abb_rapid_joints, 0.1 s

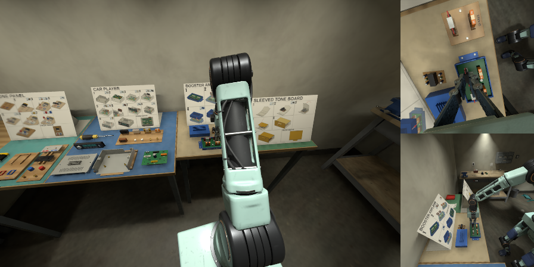R joints 5 43 -14 89 13 49 75, 564 -137 55, 0 1 -100, -99 15 0, 11. Torso joints 376. Base. Head -14 44. Camera 1 115 665, 70 -17 -69, -24 -97 0
MoveAbsJ [4.8,43.1,-14.2,89.4,13.3,49.3,74.7], vmax, fine, tool0;
g_MoveTo 10.7;
Set_torso [376.4];
Set_base [0.0,0.0,0.0];
Set_head [-14.1,43.9];

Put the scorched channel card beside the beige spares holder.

MoveAbsJ [4.7,41.1,-14.8,88.3,12.7,52.5,75.0], vmax, fine, tool0;
g_MoveTo 0.0;
Set_base [-0.2,0.0,0.0];
Set_head [-14.2,43.8];
